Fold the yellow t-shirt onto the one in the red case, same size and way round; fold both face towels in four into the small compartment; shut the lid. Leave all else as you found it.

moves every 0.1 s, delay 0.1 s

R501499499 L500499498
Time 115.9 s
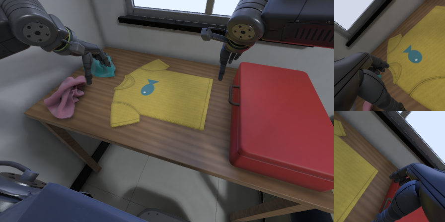C550 R544566351500600500533500595081t513490603i518589604m503590605r489590602l476588586e588514273 L446568350500600499467499405081t513510603i518411604m503410605r489410602l476412586e380536281 E518549

E490499
E466497
E432494
E399490
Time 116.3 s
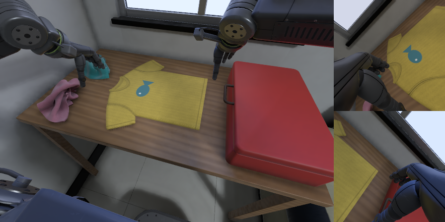C550 R536566354500600500526500597081t513490603i518589604m503590605r489590602l476588586e585514279 L438568346500600499474499403081t513510603i518411604m503410605r489410602l476412586e377537272 E514549

E377488
E371487
E382489
E410492
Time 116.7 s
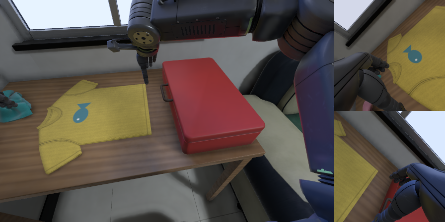C547 R473567356500600500478500598081t513490603i518589604m503590605r489590602l476588586e552515313 L391569303500600499522499402081t513510603i518411604m503410605r489410602l476412586e372538210 E486546

E446495
hold
hold
hold
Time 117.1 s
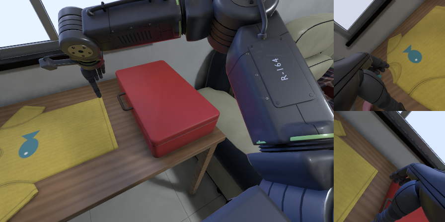C545 R443568346500600500455500589081t513490603i518589604m503590605r489590602l476588586e531516324 L376570275501600500545499411081t513510603i518411604m503410605r489410602l476412586e380538180 E472545

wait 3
R501500499
L501498500
Re499498501 L501495500e500494501
Re499496502 L501491499e500491500
R502500500e499493503 L502488499e500488500
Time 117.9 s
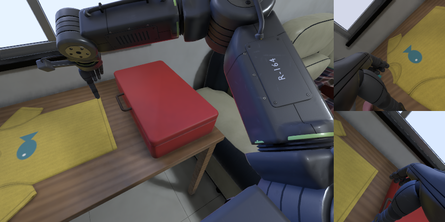C545 R443568346500600500454500589081t513490603i518589604m503590605r489590602l476588586e530516324 L376570275501600500546499411081t513510603i518411604m503410605r489410602l476412586e381538179 E472545

Re498492503 L502485499e500485500
Re498490503 L502482499e500482500
Re497489504 L501480499e500479500
Re497487504 L501478499e500477500
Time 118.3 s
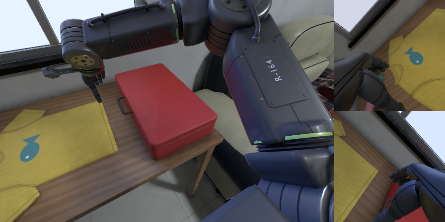C545 R443573346500600500454500589081t513490603i518589604m503590605r489590602l476588586e530518325 L376570274501600500546499411081t513510603i518411604m503410605r489410602l476412586e381538179 E472545

R501500499e496486504 L501476499e500475500
Re496486504 L501474499e500474501
Re496486504 L501472499e500472501
Re496487505 L501472499e500472501
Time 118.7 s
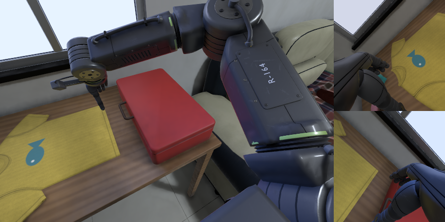C545 R443581346500600500454500589081t513490603i518589604m503590605r489590602l476588586e529521326 L376570274501600500546499411081t513510603i518411604m503410605r489410602l476412586e381538179 E472545

Re496486504 L502472499e500471500
Re495487504 L502472499e500472500
Re495487504 L502473499e500472500
Re495487504 L501474499e500473501
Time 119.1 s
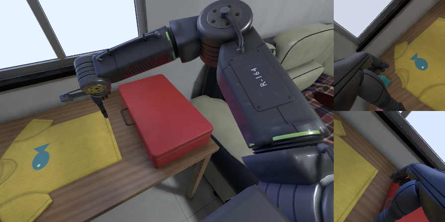C545 R443590346500600500454500589081t513490603i518589604m503590605r489590602l476588586e527525328 L376569274501600500546499411081t513510603i518411604m503410605r489410602l476412586e381537179 E472545

Re495487503 L501476499e500474501
R502499499e495488503 L501477499e500477501
Re496490502 L502480499e500479501
Re496492502 L502482499e500482501
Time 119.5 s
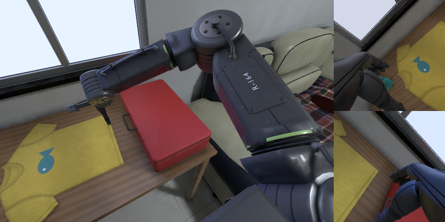C545 R443599346500600500454500589081t513490603i518589604m503590605r489590602l476588586e526529329 L376570274501600500546499411081t513510603i518411604m503410605r489410602l476412586e381538179 E472545

Re497494502 L502485499e500485501
R501498500 L501488499e500488500
L501491499
hold
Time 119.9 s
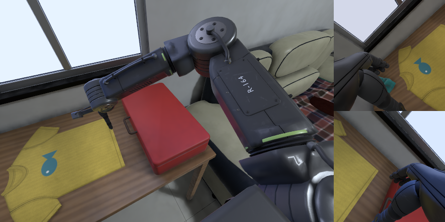C545 R443604346500600500454500589081t513490603i518589604m503590605r489590602l476588586e525532329 L376570274501600500546499411081t513510603i518411604m503410605r489410602l476412586e381538179 E472545

hold
hold
hold
R502500499501497499500t500501500i500499500m500499500r500499500l500499500
R503502499502493497500t500502501i500498501m500497500r500497500l500498501
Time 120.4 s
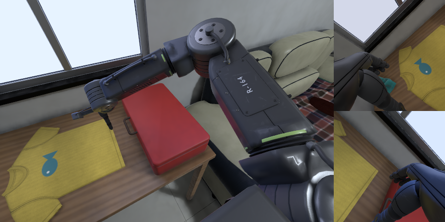C545 R443605346500600500454500589081t513490603i518589604m503590605r489590602l476588586e525532329 L376569274501600500546499411081t513510603i518411604m503410605r489410602l476412586e381537179 E472545

R504504499504488495500t500506502i500497501m500498500
R504506500505484493500t500503501i500497501m500498500r500498500
R505507500506481492500t500505501i500497501r500498500l500498501e498497499
R505507499507480491500t500511502i500495501m500498500r500496500l500497502e498497499
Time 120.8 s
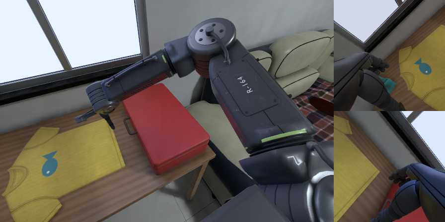C545 R444606346505600504444500583080t513494605i518586605m503587605r490587602l476586587e525532330 L376569274501600500546499411081t513510603i518411604m503410605r489410602l476412586e381537179 E472545

R505507499507480491500t500502500i500497500m500495500l500499501e498497499
R505506499507481491500t500508501i500496501m500497500r500496500l500497502
R505507499506481491500t500496499i500501499r500498500l501500500
R505507499506481491500t500500499i500498499m500495500r500496500l501496502
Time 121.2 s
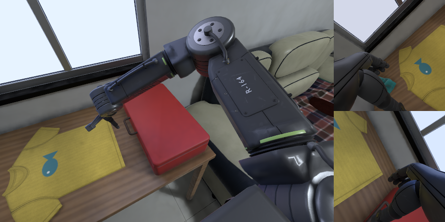C545 R445609346514598514426501567070t513500606i518582606m503583605r490583602l476584588e525532329 L376570274501600500546499411081t513510603i518411604m503410605r489410602l476412586e381538179 E472545

R505507499506481491500
R505507499506481491500t500501499i500497500m500495500r500495500l500496502
R505507499506481491500t500501500m500499500r500497500l500497501
R505508499506480491500t500512501i500492501m500496500r500496500l500496502e502508503
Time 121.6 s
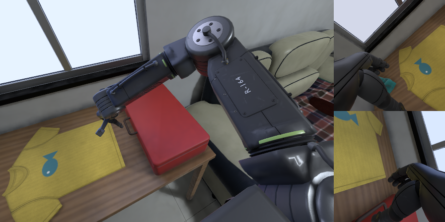C545 R447612346520595525413506549066t513500605i518579605m503579605r490579602l477580590e524531329 L376570274501600500546499411081t513510603i518411604m503410605r489410602l476412586e381538179 E472545

R506508499506480492500t500502500i500499500m500498500r500498500l500499500
R506508499506481492500t500502499i500497499m500495500r500496500l500497501
R506508499507481492500t500500499i500499499m500496500e502505502
R506508498507481491500t500503500i500496500m500495500r500496500l500496501e503509503
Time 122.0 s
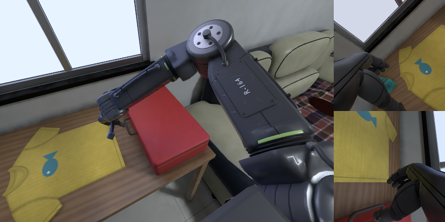C545 R448615347523590537405513528058t513505605i518575606m503576605r490575602l477577591e525533330 L376570274501600500546499411081t513510603i518411604m503410605r489410602l476412586e381538179 E472545

R506508498506481491500t500505500m500498500
R506508499506481491500t501516499i500491500m500496500r500496500l500496500e502507502
R506508499506481491500t500503500i500496500e501504501
R506508499506480491500t500509499i500495499m500495499r500496500l500496500e502507502
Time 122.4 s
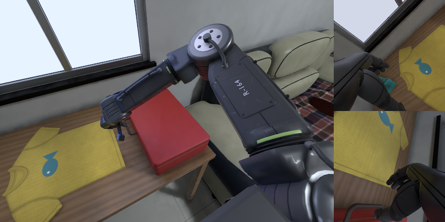C545 R450618347522584549403522507047t513511604i518570606m503571605r490571602l477572592e526535331 L376570274501600500546499411081t513510603i518411604m503410605r489410602l476412586e381538179 E472545

R506508499506480491500t499497500i500499500m500498500r500498500l500499500e504509503
R507508499506481491500t500504500i500497500r500496500l500496500e507511504
R507507500507481491500t501514498i500492500m500497500
R507508499507481491500t500501500i500496500m500495500r500496500l500496500
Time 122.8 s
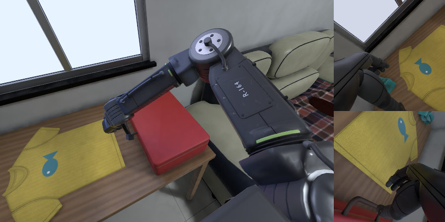C545 R451620347518578560407533486038t513516604i518565605m504567605r490567602l477568592e528538332 L376570274501600500546499411081t513510603i518411604m503410605r489410602l476412586e381538179 E472545

R506507499507481492500r500497500l500497500e501504501
R506508499506481492500t499499500i500498500m500499500r500497500l500497500e504507502
R506506500505484493500t500498500i500499500m500497500e504507502
R505505500504488494500m500498500e499502500
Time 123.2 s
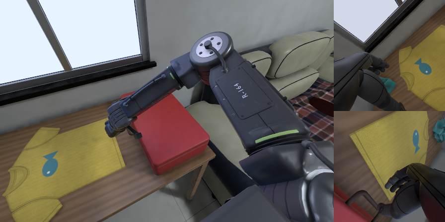C545 R453623347511571570416544468030t513519604i518561605m504563605r490563602l477564592e529540332 L376570274501600500546499411081t513510603i518411604m503410605r489410602l476412586e381538179 E472545

R504503500502493496500t500498501i500501500e499501500
R502501499e499501500
R501500499500499500500e500500500
hold
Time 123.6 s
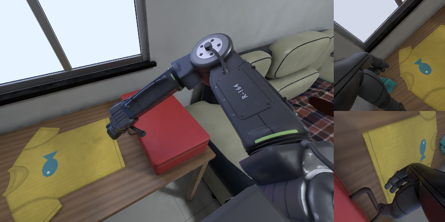C545 R454624347507568573423550460030t513518605i518560605m504561605r490562602l477563592e529541332 L376570274501600500546499411081t513510603i518411604m503410605r489410602l476412586e381538179 E472545

hold
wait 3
R502499499
R502498499
hold
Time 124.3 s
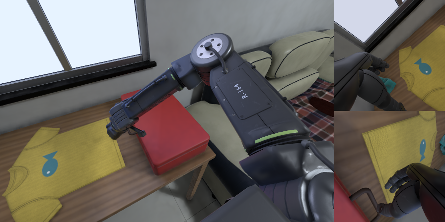C545 R454624347507568573423550460030t513518605i518561605m504561605r490562602l477563592e529540332 L376570274501600500546499411081t513510603i518411604m503410605r489410602l476412586e381538179 E472545

hold
hold
R502503503m500499500r500499500
R502507506t500501500i500499500m500498500r500498500l500498500e502511502
R502513510t500506499i500498500m500499500
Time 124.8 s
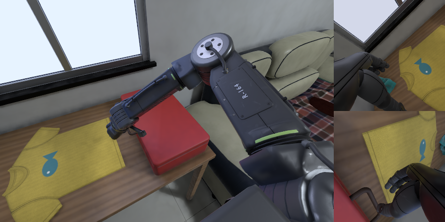C545 R454625347507568573423550460030t513518605i518561605m504560605r490561602l477563592e529540332 L376570274501600500546499411081t513510603i518411604m503410605r489410602l476412586e381538179 E472545

R502516513t500502500m500499500
R502517515t500505499i500498500m500499500r500499500e500518502
R502516514t500499500i500499500l500499500e502520502
R503514513500500500500m500499500e503519502
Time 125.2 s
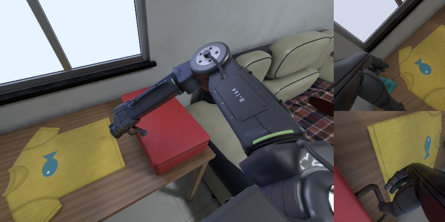C545 R454630352507568573423550460024t513522604i518558605m504559605r490559602l477561592e529545333 L376570274501600500546499411081t513510603i518411604m503410605r489410602l476412586e381538179 E472545

R503511512t500500501i500498500m500498500r500497500l500497500e502514501
R503507509t500502500i500499500m499500500e502510501
R502505505t501510498i500495499m500498500e500506500
Rt500503499i500499500m500499500
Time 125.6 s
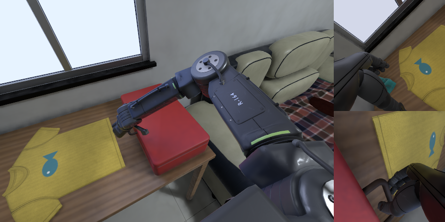C545 R455634356507568573423550460022t513523605i517557605m503558605r490557602l477558592e531551333 L376570274501600500546499411081t513510603i518411604m503410605r489410602l476412586e381538179 E472545

Rt500508498i500496499m500498499
R502499500t499495501i500501500m500499500
Rt500498501i500499500m500498500r500497500l500497500
Rt500498501i500501501m500501501
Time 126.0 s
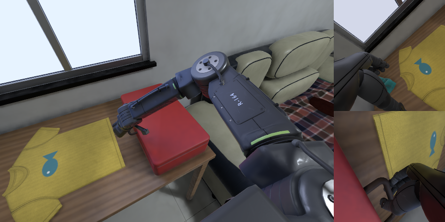C545 R455634356507568573423550460016t513527604i517554605m503556605r490556602l477558592e531551333 L376570274501600500546499411081t513510603i518411604m503410605r489410602l476412586e381538179 E472545

Rt501508498i500497500m500499500
Rt500499500i500500501
Rt500507498i500497499m500497499
Rt499496501i500500501m500498500
Rt500501500i500498499m500500501r500497500l500497500
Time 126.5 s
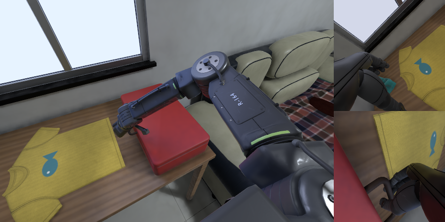C545 R455634357507568573423550460011t513530603i517552605m503554605r490553602l477555592e531551333 L376570274501600500546499411081t513510603i518411604m503410605r489410602l476412586e381538179 E472545

Rt501506499i500495499m500499500
Rt500500501i500497500m500496500
Rt500503499i500497499m500498499
Rt501509496i500495498m500497499r500497500l500496500
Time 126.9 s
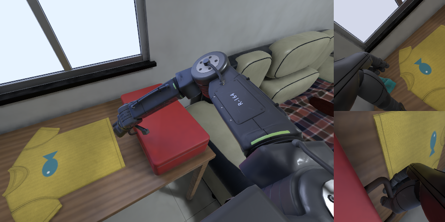C545 R455634357507568573423550460007t513531604i517549605m503552605r490551602l477552592e531551333 L376570274501600500546499411081t513510603i518411604m503410605r489410602l476412586e381538179 E472545

Rt502518492i500490496m500495498r499500500l501500500
Rt501512496i500494498m500496499r500495500l500496500
R501499499t501512495i499495499m500497499l500497500
Rt502513494i499495498
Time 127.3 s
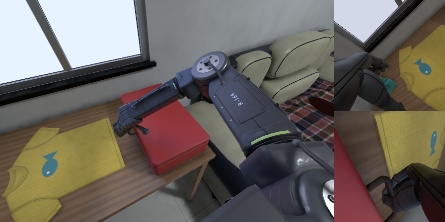C545 R455634357507568573423550460000t513536602i518544603m503548603r489548603l477550592e531551333 L376570274500600500546499411081t513510603i518411604m503410605r489410602l476412586e380538179 E472545

Rr500496498
Rt502514494i500494498m500498500r500495498l500499500
Rl500499500
Rt502515494m500497499r501496499
Ri500493497l500498500
Rt502516493
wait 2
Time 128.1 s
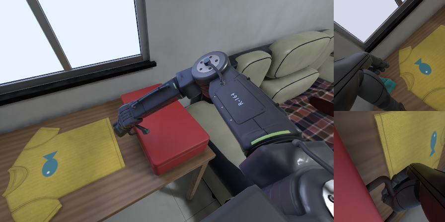C545 R455634357507568573423550460000t513536602i518543603m503547604r489548603l476545592e531551333 L376570274501600500546499411081t513510603i518411604m503410605r489410602l476412586e380538179 E472545

R500495498m501497499
R501491498
R501484499499500501500r500495498
R501478499499500502500
R503471499499500504500
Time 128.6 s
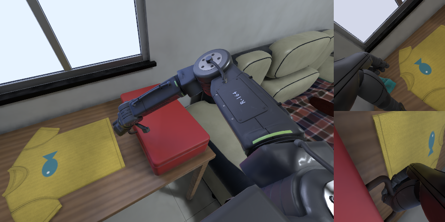C546 R456632357506569572423549460000t513536602i518543603m504547604r489548603l476545592e532550333 L376570274501600500546499411081t513510603i518411604m503410605r489410602l476412586e381538179 E472545

R504465500499500504500r501495498
R506461501498501505500
R507460502498501505500
R509460503497501505500e521478498
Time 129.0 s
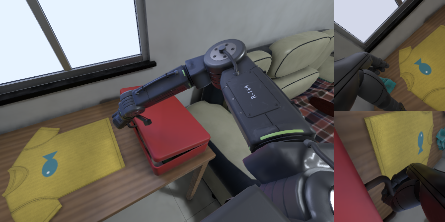C546 R457620357503570571420545459000t514536602i518543603m504547604r489548603l476545592e537544333 L376570274501600500546499411081t513510603i518411604m503410605r489410602l476412586e380538179 E472545

R511460504497500504500e522478497
R513460505497500504500e523479496
R515460506498500505500
R516461506498500505500
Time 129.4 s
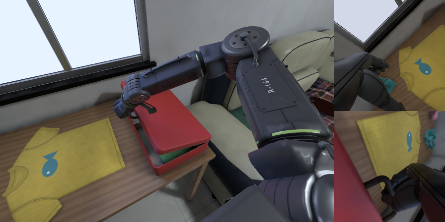C545 R461608359499573569418539458000t514536602i518543603m504547604r489547603l476545592e545537333 L376570274501600500546499411081t513510603i518411604m503410605r489410602l476412586e380538179 E472545

R518462507498501505500
R519464508498501505500r501496499
R520465509498500505500
R522466509497500504500
